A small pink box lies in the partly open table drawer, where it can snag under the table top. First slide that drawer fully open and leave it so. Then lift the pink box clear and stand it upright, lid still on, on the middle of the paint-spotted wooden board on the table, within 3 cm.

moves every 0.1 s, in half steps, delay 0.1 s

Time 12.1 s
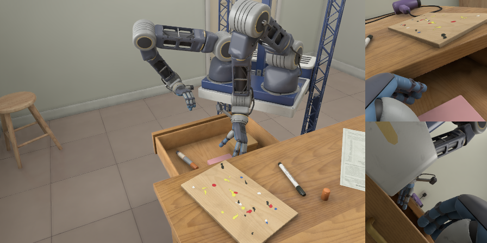C532 R501658540527571435527429435033t512517604i517562605m503562605r489562602e454575553 L532662458447582478461500592081t513510603i518411604m503411605r489410602e548546478

L482534493
L480542494
L487540496
L496530499
L500514502
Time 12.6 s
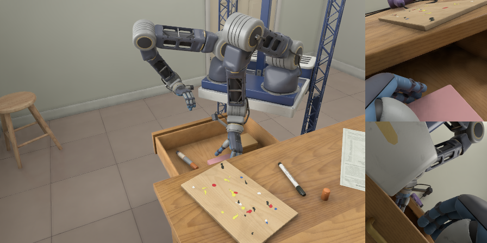C532 R501658540527571435527429435033t512517604i517562605m503562605r489562602e454575553 L528672456447582478461500592081t513510603i518411604m503411605r489410602e543556474

hold
hold
hold
L502502500t500496501i500505501m500505500r500505500
L502504500
Li500506501m500505500r500505500
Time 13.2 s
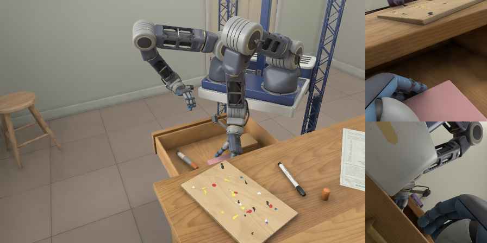C532 R501658540527571435527429435033t512517604i517562605m503562605r489562602e454575553 L528673456447582478461500592081t513509604i518414605m503413605r490412602e542558474

Lt500493500i500506500m500505500r500505500
Lt500499500i500501500m500505500r500505500
Li500499500m500505500r500505500
Lt500496501i500502500m500501500r500505500
Lt500489502i500506501
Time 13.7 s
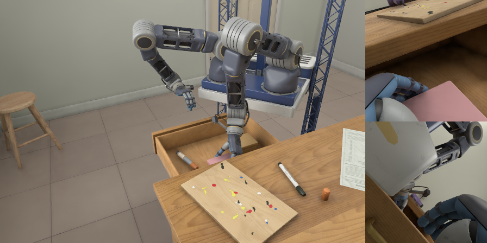C532 R501658540527571435527429435033t512517604i517562605m503562605r489562602e454575553 L528673456447582478461500592077t513507604i518416605m503418605r490420602e542559473

Lt500488502r500501500
Lt499489502m500501500
Lm500502500
Lt499491501
L500496502
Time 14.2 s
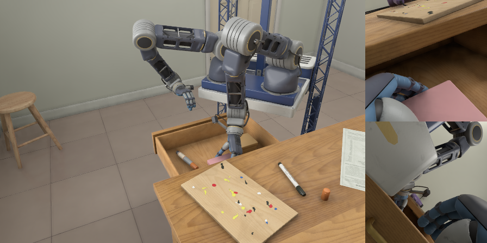C532 R501658540527571435527429435033t512517604i517562605m503562605r489562602e454575553 L528673456447582478461500592074t513504605i518418605m503417605r489419602e542559473

L500486502
L499472504
L498452511
L497432515
L498414511
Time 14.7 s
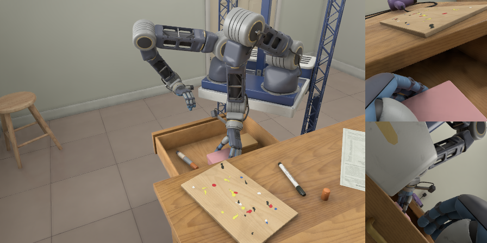C532 R501658540527571435527429435033t512517604i517562605m503562605r489562602e454575553 L527666457447582478461500592074t513504604i518418605m503417605r489419602e544552476

L499402506e555400553
L501408504
L502422502
L500442500
L500462500
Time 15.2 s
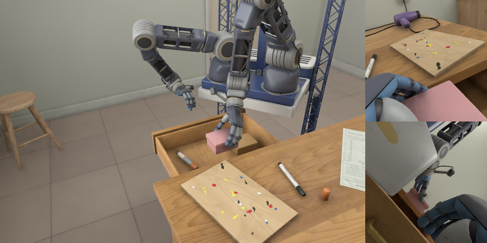C532 R501658540527571435527429435033t512517604i517562605m503562605r489562602e454575553 L527644459447582477461500592074t513504604i518418605m503417605r489419602e557528491

L500482502
hold
hold
L502498500
L502496498
L502492487500498500500
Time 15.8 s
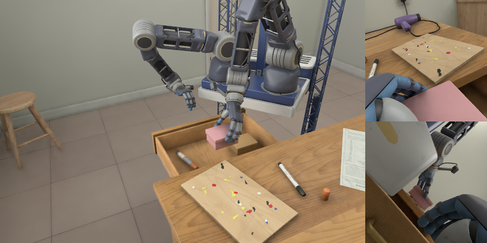C532 R501658540527571435527429435033t512517604i517562605m503562605r489562602e454575553 L527639459447582478461500592074t513504604i518418605m503417605r489419602e560524495

L503488473
L503482451500494500500
L503480428500492500500
L504480412500490500500
L504480404498490500500
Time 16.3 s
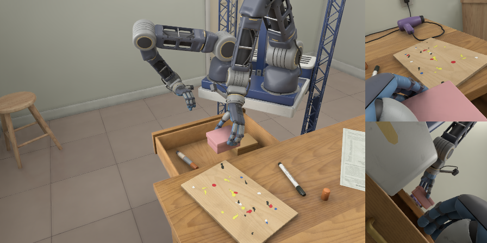C532 R501658540527571435527429435033t512517604i517562605m503562605r489562602e454575553 L527637450448582476458500591074t513504604i518418605m503417605r489419602e564523494

L504478402498490500500
L503476400500490500500
L503476400500490500500
L503478400498488500500
L503480400498488500500
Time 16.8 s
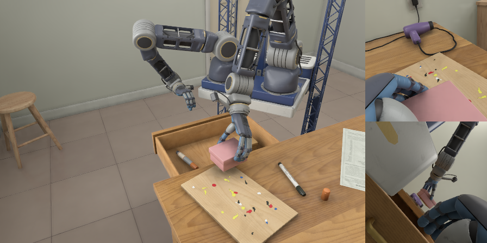C532 R501658540527571435527429435033t512517604i517562605m503562605r489562602e454575553 L527631420451582471449500586074t513504604i518418605m503417605r489419602e566525489

L502486402498490500500
L504506412500492500500
L504524426500494500500
L503538453
L503546481
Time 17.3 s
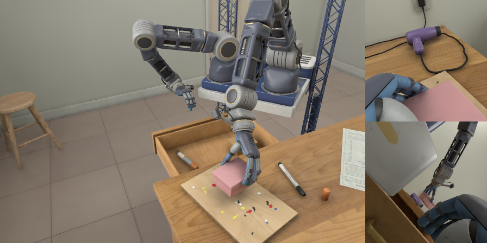C532 R501658540527571435527429435033t512517604i517562605m503562605r489562602e454575553 L528631394454582466442500581074t513504604i518418605m503417605r489419602e562533480

L499538496
L500524500
L502512502
hold
hold
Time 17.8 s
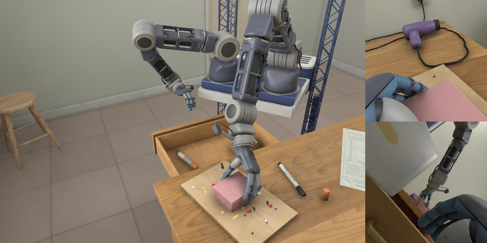C532 R501658540527571435527429435033t512517604i517562605m503562605r489562602e454575553 L528640392454582466442501581074t513504604i518418605m503417605r489419602e561540474

Lt499494501i499504500
Lt500498500i500501500m500501500r500501500
Lt500501500i500499500m500499500r500499500
Lt500503500i500497500m500496500r500496500
Lt500504499i500497500m500494500r500494500
L500498502t499505499i500495499m500494500r500492500
hold
Lt499501500
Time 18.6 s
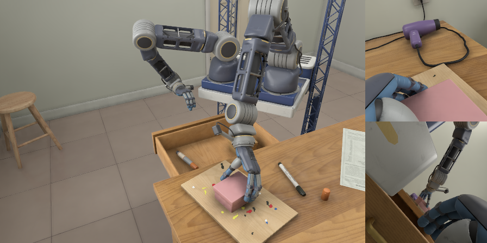C532 R501658540527571435527429435033t512517604i517562605m503562605r489562602e454575553 L528640392454582466442501581081t513509603i518414605m503412605r489414602e561540474

hold
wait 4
L502496502
L502494502
L502486502
L500476502
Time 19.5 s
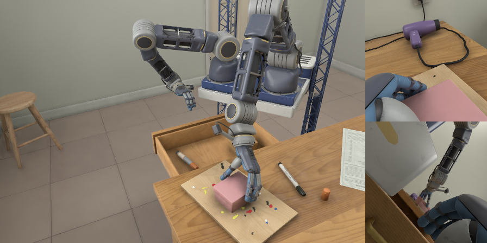C532 R501658540527571435527429435033t512517604i517562605m503562605r489562602e454575553 L528640392454582466442501581081t512510603i518411604m503411605r489410602e561539474

L505458503
L512444508
L523432516e525454536
L531428523
L535436526
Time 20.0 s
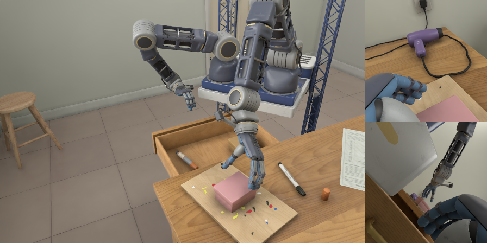C532 R501658540527571435527429435033t512517604i517562605m503562605r489562602e454575553 L530629393454582466442501581081t512510603i518411604m503411605r489410602e564531481

L533450524
L526464520
L519476513
L510488508
L505496503
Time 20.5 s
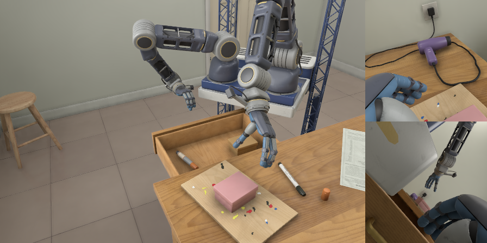C532 R501658540527571435527429435033t512517604i517562605m503562605r489562602e454575553 L538615399454582466442501581081t512510603i518411604m503411605r489410602e570522490

hold
hold
hold
hold
hold
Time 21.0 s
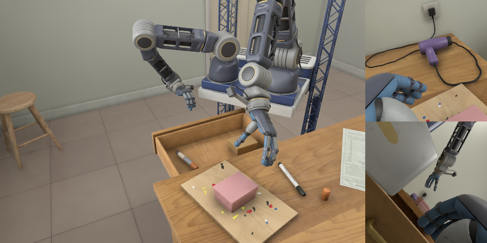C532 R501658540527571435527429435033t512517604i517562605m503562605r489562602e454575553 L538615399454582466442501581081t512510603i518411604m503411605r489410602e570522490

hold
hold
hold
hold
hold
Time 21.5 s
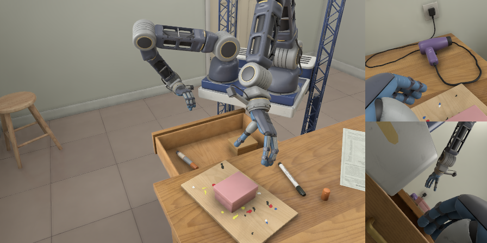C532 R501658540527571435527429435033t512517604i517562605m503562605r489562602e454575553 L538615399454582466442501581081t512510603i518411604m503411605r489410602e570522490

done
